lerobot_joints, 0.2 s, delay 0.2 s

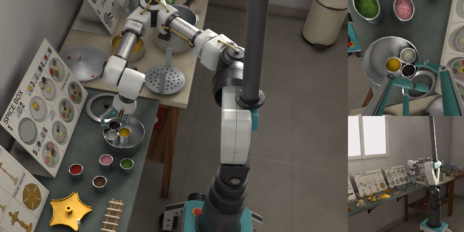R joints 99 42 -93 124 -103 95 -63, 451 -126 54, 21 -14 -97, 78 -57 25, 70, tips 0 53 155, 30 18 200, -31 18 199. Torso joints 248. Camera 246 1029 1479, 0 -66 -76, -99 -9 8
{"j1.pos": 99.4, "j2.pos": 42.4, "j3.pos": -92.5, "j4.pos": 123.7, "j5.pos": -103.0, "j6.pos": 94.5, "j7.pos": -62.9, "grip.pos": 40, "thumb_x.pos": 0.0, "thumb_y.pos": 53.5, "thumb_z.pos": 154.6, "index_x.pos": 30.2, "index_y.pos": 17.7, "index_z.pos": 199.5, "middle_x.pos": -30.8, "middle_y.pos": 17.7, "middle_z.pos": 199.4, "t1.pos": 248.3}

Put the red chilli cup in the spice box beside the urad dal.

{"j1.pos": 98.8, "j2.pos": 30.1, "j3.pos": -89.4, "j4.pos": 108.2, "j5.pos": -96.8, "j6.pos": 95.6, "j7.pos": -58.7, "grip.pos": 40, "thumb_x.pos": 0.0, "thumb_y.pos": 53.6, "thumb_z.pos": 154.4, "index_x.pos": 30.3, "index_y.pos": 18.0, "index_z.pos": 199.5, "middle_x.pos": -31.1, "middle_y.pos": 18.0, "middle_z.pos": 199.4, "t1.pos": 248.4}
